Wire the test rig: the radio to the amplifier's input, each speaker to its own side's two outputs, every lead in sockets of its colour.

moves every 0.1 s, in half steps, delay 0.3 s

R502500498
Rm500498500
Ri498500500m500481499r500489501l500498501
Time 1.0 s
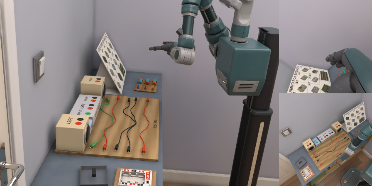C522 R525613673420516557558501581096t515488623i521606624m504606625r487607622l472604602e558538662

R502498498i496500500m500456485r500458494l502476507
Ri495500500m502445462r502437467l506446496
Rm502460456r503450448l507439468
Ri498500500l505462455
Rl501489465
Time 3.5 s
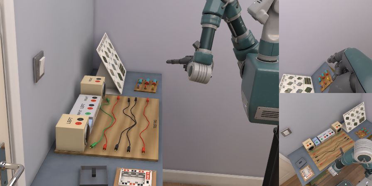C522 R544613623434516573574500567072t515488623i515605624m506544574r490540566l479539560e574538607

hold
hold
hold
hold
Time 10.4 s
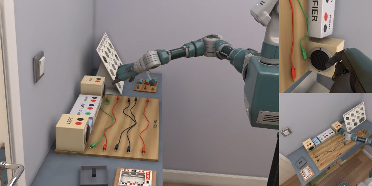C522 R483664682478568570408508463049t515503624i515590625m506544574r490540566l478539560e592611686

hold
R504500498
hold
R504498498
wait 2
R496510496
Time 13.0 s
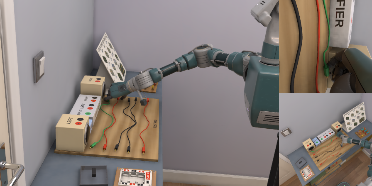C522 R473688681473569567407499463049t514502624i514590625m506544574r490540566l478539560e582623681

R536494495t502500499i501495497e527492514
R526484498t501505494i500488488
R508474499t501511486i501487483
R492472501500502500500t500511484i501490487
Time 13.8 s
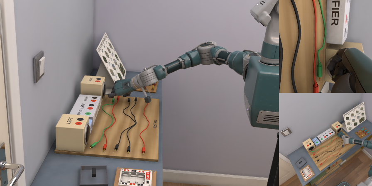C522 R478683681474570567407499464030t516515610i516577609m506544574r490540566l478539560e587620684

R484480505500508500500
R488484503t500499500
R492490501500504500500t500503500i500499500
R496494500
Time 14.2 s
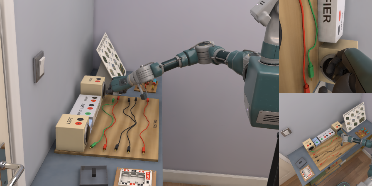C522 R474679682477569568405500469017t517524607i517568608m506543574r490540566l478539560e584619682

R500496498t500500499i500498499
Rt501502498i501496498m500500498r500500498l501500499
Rt500500499i500499500m501500500r500499500l501500500
R502498498t500503500i500498500m500500499r500500499l500500499
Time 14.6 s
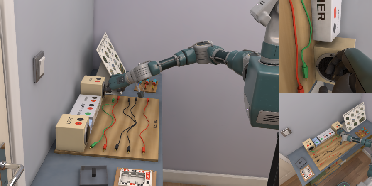C522 R472678683479570569404500471015t517526607i517567608m506543574r490540566l478539560e582618681

Rt500501501i499502501m500500501r500500501l500500501
hold
R500496498i500502500
hold
hold
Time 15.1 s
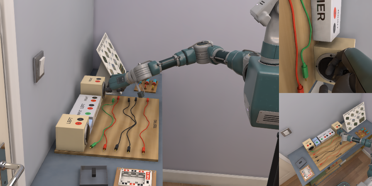C522 R472678683479570569404500471012t517528606i517565608m506543574r490540566l479539559e582618681

hold
R501510494502496498500
R501522492504494496500
R499538488503490492500
R497544488503488492500
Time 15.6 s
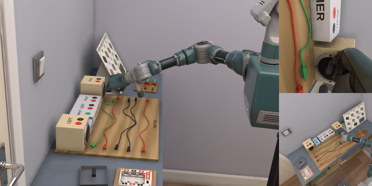C522 R472678683479569569405500470013t517527606i518567607m506543574r490540566l479539560e581618681

R499540492503492494500
R501530494
R502518496
R502512498t500503500i500498500
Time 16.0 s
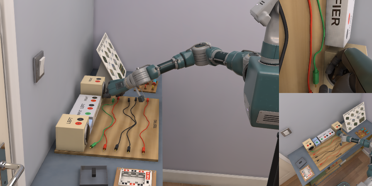C522 R471686681478569569407505464013t517527606i518567607m506543574r490540566l479539560e580620680

R510506501498500504500t500502500i500499500l500500499
R518504504497500508500t500504499i500496499m500500498r500500498l500500498e519502510
R523504506497500510500t500499500i500499500m500501500r499500500l501500500
R521504506497500508500t500501499i500497499m500500499r500500499l501500500
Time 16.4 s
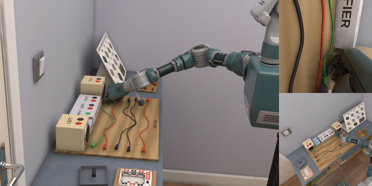C522 R471690681478569569407506464011t517529606i518566607m506543574r490540566l479539560e579622679

Rt501503499i501496499m500500497r500500497l500501498
R504504500t501505499i501493498l500500497
Rt501504499m500500497r500500497l501500497
Rt501504499i501495498m500500497r500500497l501501498
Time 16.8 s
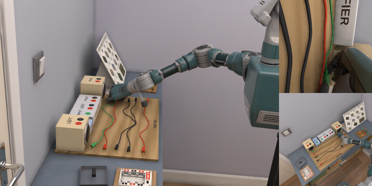C522 R475690682473569567407499464008t517531605i518565607m506544573r490540565l479539559e583623681

Rt501504499i501495499m500500497l501501498
Rt501504499m500500497r500500497l500500498
Rt501504499i501495499m500500497l500500498
Rt501505499m500500497r500501497l500500498
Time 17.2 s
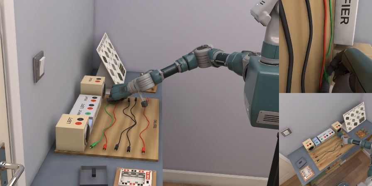C522 R475690682473569567407499464002t517535605i518560606m506543568r490540561l479540555e583623681

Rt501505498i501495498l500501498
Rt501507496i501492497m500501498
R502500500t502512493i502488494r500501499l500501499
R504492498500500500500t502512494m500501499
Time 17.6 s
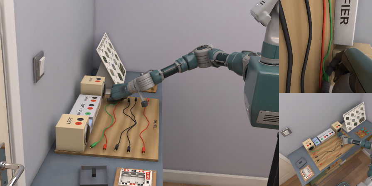C522 R474690682473569567407499464001t517536605i519559606m506544565r490541558l479540553e583623681

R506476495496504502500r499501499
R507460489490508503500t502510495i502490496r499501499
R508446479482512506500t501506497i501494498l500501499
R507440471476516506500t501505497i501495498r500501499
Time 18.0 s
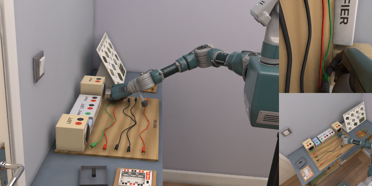C522 R475689682474569567407499464001t517536606i518559607m506545563r490542557l478541551e583623681

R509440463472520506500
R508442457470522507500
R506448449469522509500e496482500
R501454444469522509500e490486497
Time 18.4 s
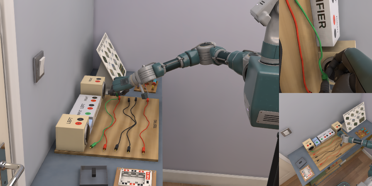C522 R476679678477577559404491474001t517536606i519558607m506545563r490543556l478542551e586620683

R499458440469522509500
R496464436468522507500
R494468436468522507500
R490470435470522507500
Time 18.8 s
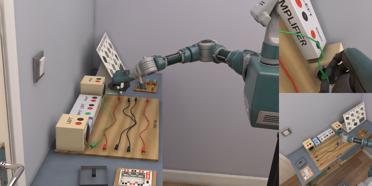C522 R477669667480587544402482492001t518536606i519558607m506545563r490543556l478542551e586617683

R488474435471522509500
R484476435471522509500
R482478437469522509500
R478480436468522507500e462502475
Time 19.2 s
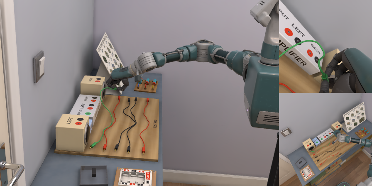C522 R475663653482595527403478512001t518536606i519558607m506545563r490543556l478542551e581617681

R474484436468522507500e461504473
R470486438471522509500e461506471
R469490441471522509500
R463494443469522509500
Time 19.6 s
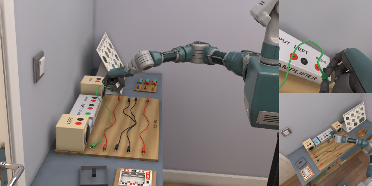C522 R471659640480598508408478532001t518536606i519558607m506545563r490543556l478542551e574618677

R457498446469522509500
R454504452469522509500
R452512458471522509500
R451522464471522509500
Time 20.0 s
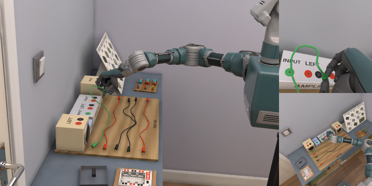C522 R463658627474596490416483551001t518536606i519558607m506545563r490543556l478542551e566620670

R451532472471522509500e473526462
R458540480471520509500
R469542487475516508500
R481540492480512506500
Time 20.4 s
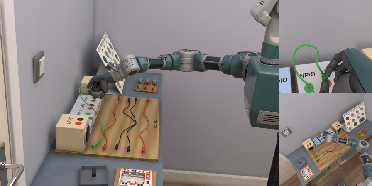C522 R451662618466590473427493568001t518536606i519558607m506545563r490543556l478542551e557626660

R490528495490508505500
R496514496496504502500
hold
R502500498
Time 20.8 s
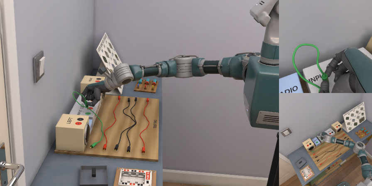C522 R446670616460584464434500575001t518536606i519558607m506545563r490543556l478542551e556631657

hold
hold
hold
hold
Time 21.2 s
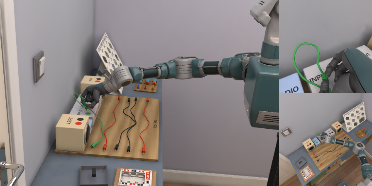C522 R446671616459583464435501576001t518536606i519558607m506545563r490543556l478542551e556632656

hold
hold
R508502499
R512506499
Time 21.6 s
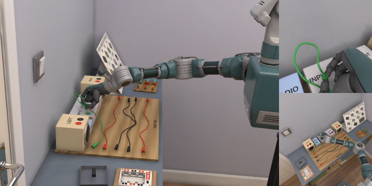C522 R446671616459584464434501576001t518536606i519558607m506545563r490543556l478542551e556633656

R515508493
R513504485
R510502477
R509500471
R509500471
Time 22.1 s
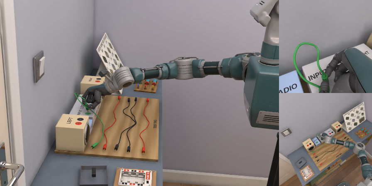C522 R447672616459584464434501576001t518536606i519558607m506545563r490543556l478542551e557633657

R508498473
R503496484e493494495
R498494496
R491492513
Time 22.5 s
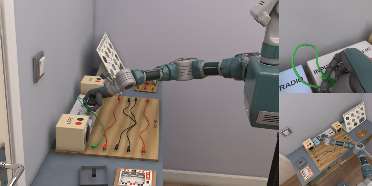C522 R449672611459584464435501576001t518536606i519558607m506545563r490543556l478542551e556634656

R488490523
R488490525
R492492521
R497496510
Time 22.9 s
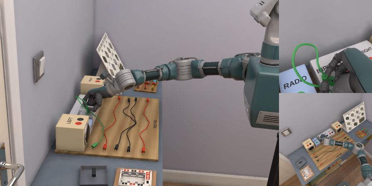C522 R448672610459584464434501576001t518536606i519558607m506545563r490543556l478542551e555633655

hold
hold
hold
hold
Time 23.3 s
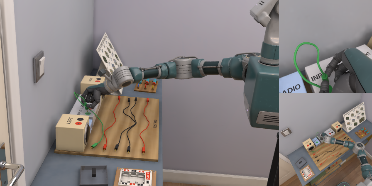C522 R446671615459584464434501576001t518536606i519558607m506545563r490543556l478542551e555632656

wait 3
R506502495497504508500
R510504495493506517500
R512506497493506517500
R510504499495506512500
R504504498
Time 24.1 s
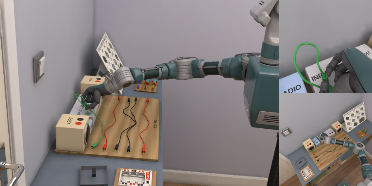C522 R446671614455582463436500577001t518536606i519558607m506545563r490543556l478542551e556633656

R502506498
R498506498
R498506500
R496506500
